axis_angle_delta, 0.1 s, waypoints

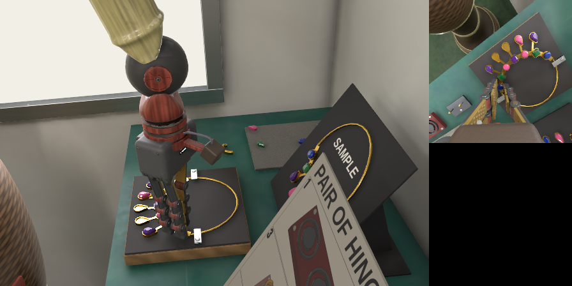R 417 176 55, 0 -1 -100, 21 98 -1, 14. Camera 660 -314 567, -27 79 -55, 96 29 -6

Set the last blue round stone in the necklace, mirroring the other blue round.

position: 0.0 0.0 -0.3; rotation: 0.35 -0.92 -0.15 0.1; gripper: 1.1
